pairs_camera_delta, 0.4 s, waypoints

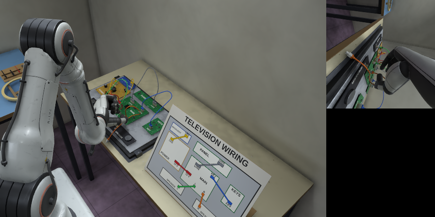R -181 22 1284, 65 -2 76, -64 -55 54, 7, tips 24 46 155, 25 87 157, 9 62 105, -14 57 94, -31 56 85. Base. Camera 967, 0 -74 -67

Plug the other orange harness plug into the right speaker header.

position x=-33 y=+40 z=-22 rotation rx=-18.8 ry=-8.5 rz=+11.4 grip=-1 thumb thumb_x=+0 thumb_y=+0 thumb_z=+0 index index_x=+0 index_y=-1 index_z=+0 middle middle_x=+0 middle_y=+0 middle_z=+0 ring ring_x=+0 ring_y=+0 ring_z=+0 little little_x=+0 little_y=+0 little_z=+0 | base forward=+0 left=+0 turn_left=+0.0
